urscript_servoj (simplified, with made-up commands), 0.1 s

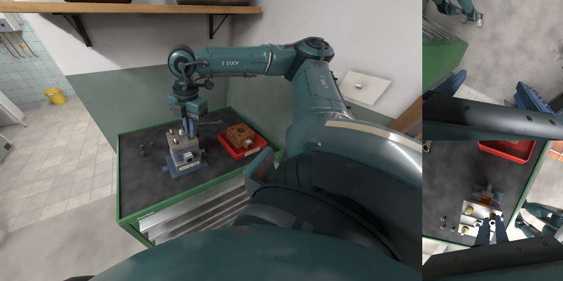R joints 120 63 -110 116 -76 90 129, 394 -279 173, 0 0 -100, -98 -19 0, 12. L joints 1 116 14 107 119 -96 21, 351 416 275, 0 0 -100, 0 100 0, 110. Torso joints 489. Base. Head -46 42. Camera 87 -60 463, 52 -53 -67, -72 -70 0
right: servoj([2.0872, 1.1075, -1.9214, 2.0286, -1.3203, 1.5768, 2.2578])
right: rq_move(227)
left: servoj([0.0162, 2.0218, 0.2429, 1.8593, 2.0787, -1.6697, 0.3665])
left: rq_move(0)
set_torso([0.489])
set_base([0.000, 0.000, 0.0000])
set_head([-0.7997, 0.7303])

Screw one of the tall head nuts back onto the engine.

right: servoj([2.1179, 1.1013, -1.9641, 2.0295, -1.3136, 1.5575, 2.7339])
right: rq_move(235)
left: servoj([0.0142, 2.0237, 0.2445, 1.8578, 2.0800, -1.6695, 0.3660])
set_base([0.000, 0.000, -0.0001])
set_head([-0.7982, 0.7300])
